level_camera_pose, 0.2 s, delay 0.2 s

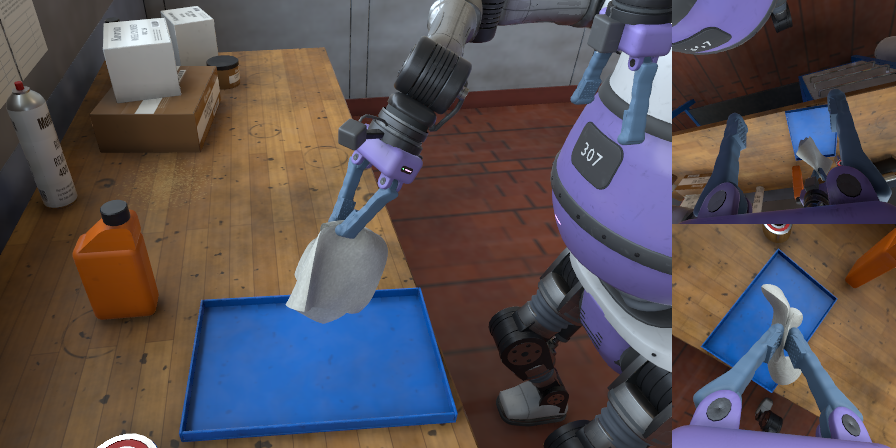R 11 416 554, -48 84 -26, -47 0 88, 3. L 345 304 638, 0 100 0, 15 0 -99, 100. Camera 645, 0 60 80, 100 0 0
R503604388452584474453500588003 L586576410500600500515500401100

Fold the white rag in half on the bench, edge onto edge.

R503604388452584474453500588000
